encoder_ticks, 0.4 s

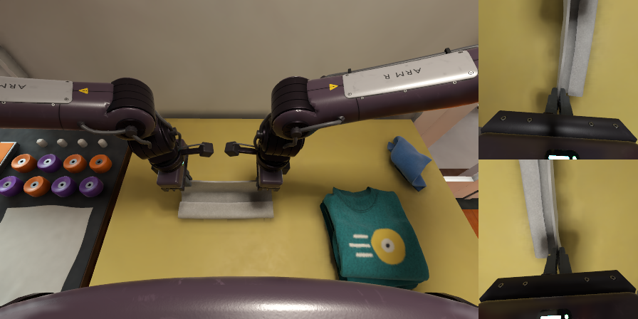R joints 104 27 -116 115 -61 -2 86, 413 -55 886, 10 10 -99, 99 0 10, 4. L joints 106 43 -120 121 -60 -4 74, 414 138 884, 11 -11 -99, -99 0 -11, 4. Torso joints 718. Base. Head 0 56. Camera 127 1 1417, 55 0 -83, 0 -100 0
3235,2356,727,3362,1356,2023,3026,4,3256,2540,682,3424,1361,2004,2891,4,718,0,0,2048,2048,2686

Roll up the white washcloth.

3266,2356,747,3530,1315,1888,3175,6,3287,2595,684,3605,1338,1856,2990,5,717,0,0,2048,2048,2686
